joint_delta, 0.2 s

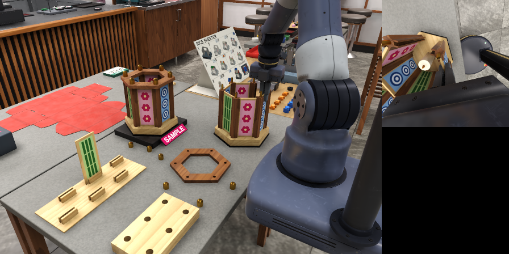R joints 53 35 99 -1 45 36, 303 -324 178, 0 -1 -100, -100 -3 0, 4. Torso joints 588. Base. Camera -20 666 628, 47 -73 -49, -84 -54 -1

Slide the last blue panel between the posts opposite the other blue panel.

R500500500500500500514 B500500500
